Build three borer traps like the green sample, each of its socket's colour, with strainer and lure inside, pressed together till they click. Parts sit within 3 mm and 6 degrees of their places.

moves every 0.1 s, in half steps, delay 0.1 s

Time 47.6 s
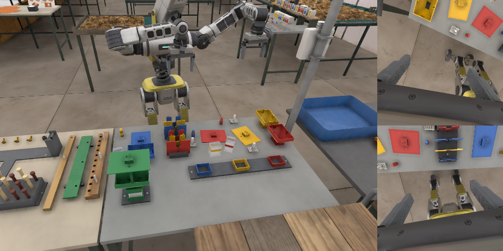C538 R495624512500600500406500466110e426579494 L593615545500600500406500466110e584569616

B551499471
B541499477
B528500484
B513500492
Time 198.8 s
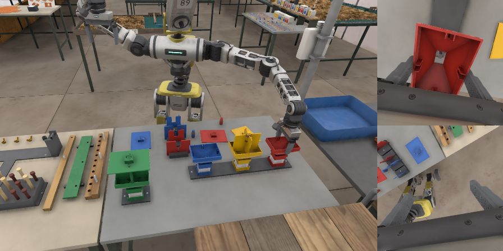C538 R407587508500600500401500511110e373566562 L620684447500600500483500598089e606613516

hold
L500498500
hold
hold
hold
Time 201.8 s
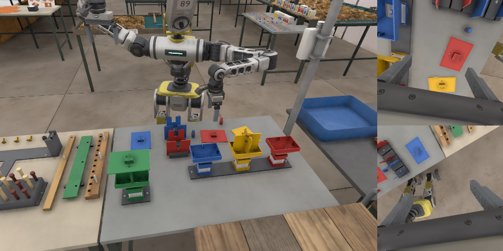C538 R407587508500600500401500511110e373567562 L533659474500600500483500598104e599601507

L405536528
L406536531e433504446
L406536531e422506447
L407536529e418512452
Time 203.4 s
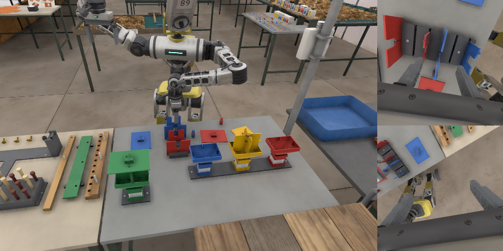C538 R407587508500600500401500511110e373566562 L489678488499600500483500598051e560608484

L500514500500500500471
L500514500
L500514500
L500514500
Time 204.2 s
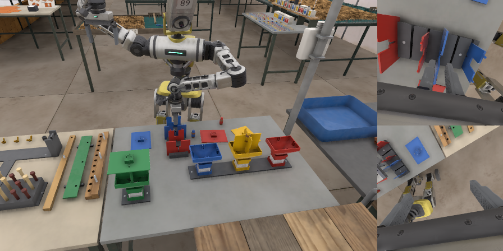C538 R407587508500600500401500511110e373566562 L489684488499600500483500598020e560612484

L500550500
L499558502e487528500
L500558500e492526501
L500554500e493528502
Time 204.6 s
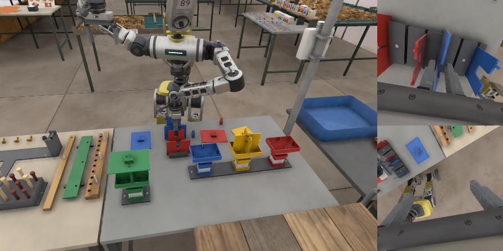C538 R407587508500600500401500511110e373566562 L489695488500600500483500598020e558617484

L500542500e493524502
L500528500e496516502
L498514499
hold
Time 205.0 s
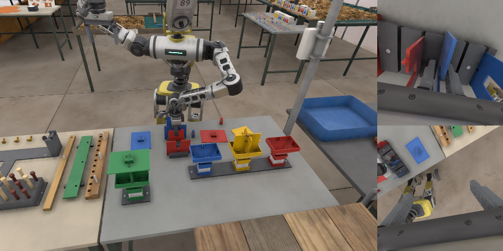C538 R407587508500600500401500511110e373566562 L489703488500600500483500598020e557622484

hold
hold
L500500500500498500480
hold
L500500500500500500500
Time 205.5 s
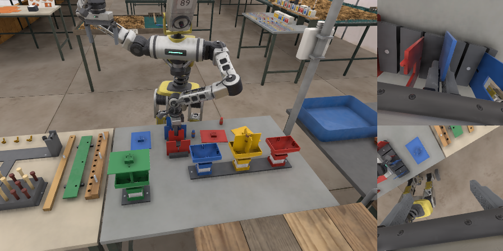C538 R407587508500600500401500511110e373566562 L489704488499600500482500598003e557623484

hold
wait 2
L500476500
L500450500
L500426500
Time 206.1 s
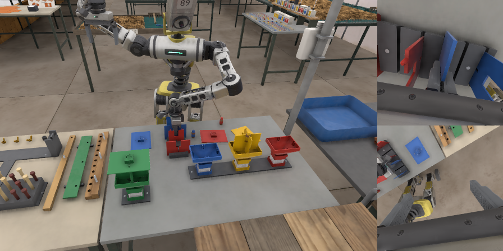C538 R407587508500600500401500511110e373566562 L489702488499600500482500598003e557622484

L502408497501500498500
L509400489e518440499
L516406477e522442504
L528424461
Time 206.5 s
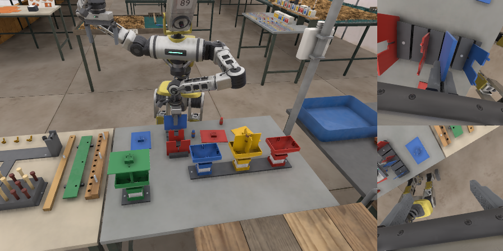C538 R407587508500600500401500511110e373566562 L490683487500600500482500598003e560611484

L537442443
L546458427
L555470416
L559476411
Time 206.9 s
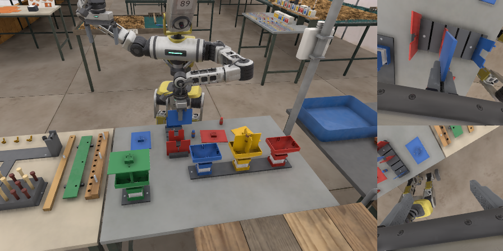C538 R407587508500600500401500511110e373566562 L498669475500600500482500598003e568604486

L558480408e523490510
L558482408
L560482410
L560486410
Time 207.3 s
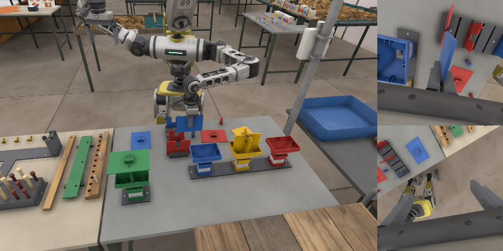C538 R407587508500600500401500511110e373566562 L510665455500600501482499598003e574603489

L557490410
L551502418
L543512432
L528522454
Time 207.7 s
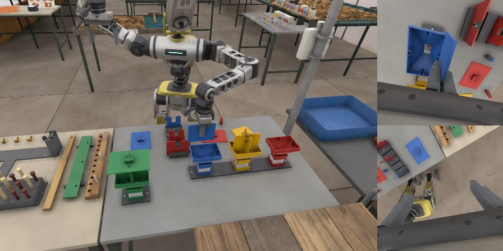C538 R407587508500600500401500511110e373566562 L523663436500600501482499598003e573604488

L514526475
L505520491e496500499
Le498498499
hold
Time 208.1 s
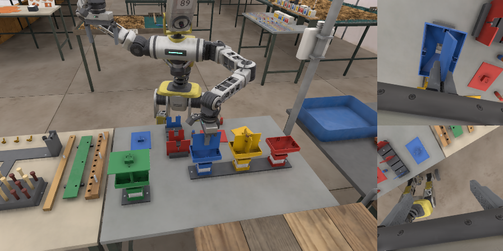C538 R407587508500600500401500511110e373566562 L527668430500600500482500598003e570606487

hold
L500504500
L499506502
L499510502
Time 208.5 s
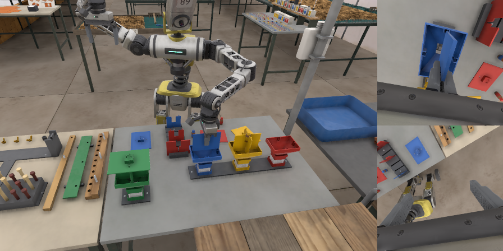C538 R407587508500600500401500511110e373566562 L527668429500600500482500598003e570607487

L500514500
L500518500
L500520500
L500520500
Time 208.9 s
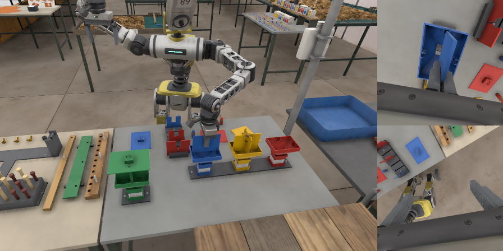C538 R407587508500600500401500511110e373566562 L527671430500600500482500598003e570608487

L500516500
L500508500
L500502500
hold
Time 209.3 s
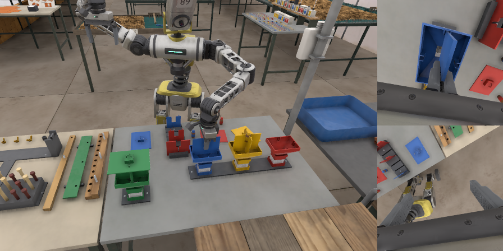C538 R407587508500600500401500511110e373566562 L527674430500600500482500598003e570610487

hold
L500500500500500500517
hold
L500498500
hold
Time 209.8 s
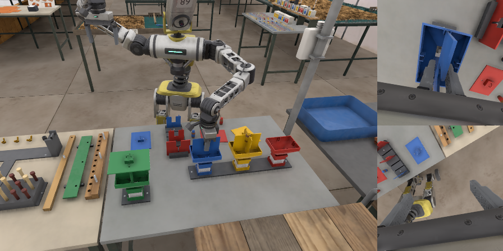C538 R407587508500600500401500511110e373566562 L527674430500600500482500598020e570610487

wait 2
L500498500
L500496500
L500484500
L499464502499500502500
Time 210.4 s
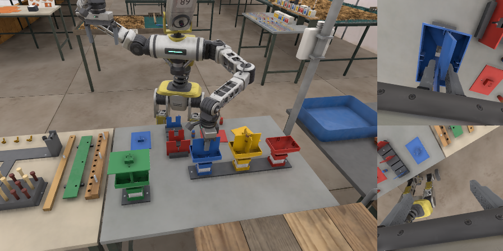C538 R407587508500600500401500511110e373566562 L527673430500600500482500598020e570609487

L498440503
L495420506
L487420510e497460500
L478438518e498462503
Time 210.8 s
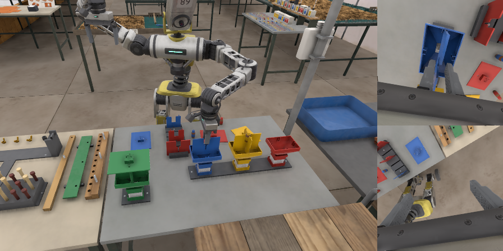C538 R407587508500600500401500511110e373566562 L526661430499600499482501598020e571604487

L466464527e496476502
L456490537
L446516544
L439540549
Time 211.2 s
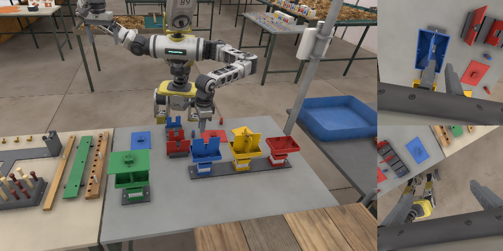C538 R407587508500600500401500511110e373566562 L519653436499600499482501598020e570599488

L437556552
L440566552
L442566549
L446562544
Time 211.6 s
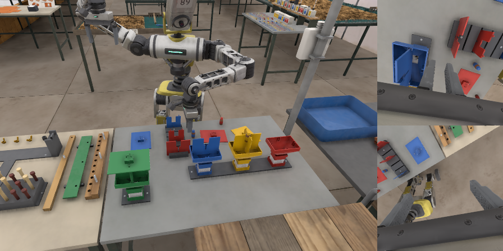C538 R407587508500600500401500511110e373566562 L506664447500600499482500598020e567604486

L453554537502500501500
L465542529e479512494
L478526518e485502496
Le496502499
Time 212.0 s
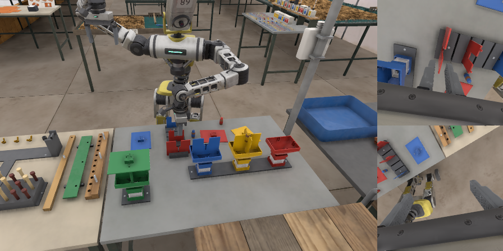C538 R407587508500600500401500511110e373566562 L496675455499600500482500598020e562609484

L499502502
hold
hold
L502518501
